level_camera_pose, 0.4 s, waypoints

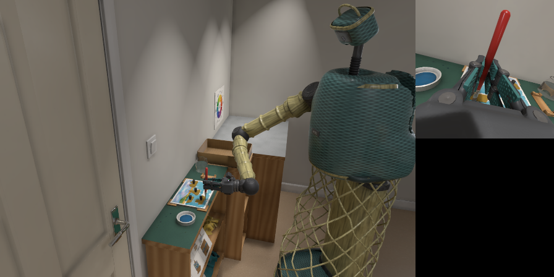R 2 818 1345, -96 9 27, 27 2 96, 12. Camera 944, 0 38 92, 100 -1 0
R501705586404509527527502596012

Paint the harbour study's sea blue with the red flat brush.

R502707588404509527527502596000
